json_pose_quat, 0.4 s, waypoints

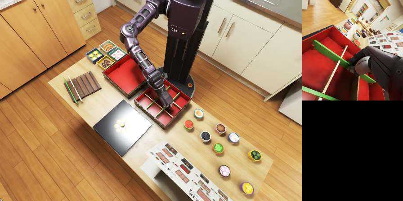R 539 126 41, 5 10 -99, 37 92 11, 0, tips 13 33 104, 21 45 106, 6 47 106, -8 35 50, -18 34 45. Base. Camera 953 211 879, -42 -19 -89, -45 89 2
{"arm": {"position": [0.539, 0.126, 0.041], "rotation": [0.013, 0.192, 0.980, 0.051], "gripper": 0.000, "thumb": [0.013, 0.033, 0.104], "index": [0.021, 0.045, 0.106], "middle": [0.006, 0.047, 0.106], "ring": [-0.008, 0.035, 0.050], "little": [-0.018, 0.034, 0.045]}, "base": [0.000, 0.000, 0.000]}

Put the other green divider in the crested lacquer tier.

{"arm": {"position": [0.539, 0.126, 0.034], "thumb": [0.014, 0.039, 0.102], "index": [0.020, 0.042, 0.105], "middle": [0.005, 0.045, 0.105], "ring": [-0.009, 0.035, 0.049], "little": [-0.017, 0.034, 0.045]}}
